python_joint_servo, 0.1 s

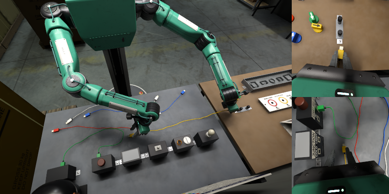R joints 70 -6 -93 56 59 -104 -30, 629 23 84, 4 -51 -86, -100 -6 0, 34. L joints 45 57 -55 66 39 -75 -88, 621 675 49, 8 50 -86, 99 -17 -1, 17. Torso joints 728. Base. Camera 921 24 831, -56 14 -82, 25 97 -1
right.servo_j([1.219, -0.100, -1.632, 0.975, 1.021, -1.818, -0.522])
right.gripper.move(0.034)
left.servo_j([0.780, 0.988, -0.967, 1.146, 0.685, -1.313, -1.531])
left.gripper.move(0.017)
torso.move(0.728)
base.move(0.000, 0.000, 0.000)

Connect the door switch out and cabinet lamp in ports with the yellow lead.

right.servo_j([1.217, -0.127, -1.623, 0.936, 1.021, -1.814, -0.507])
left.servo_j([0.782, 0.994, -0.964, 1.121, 0.689, -1.293, -1.554])
left.gripper.move(0.000)
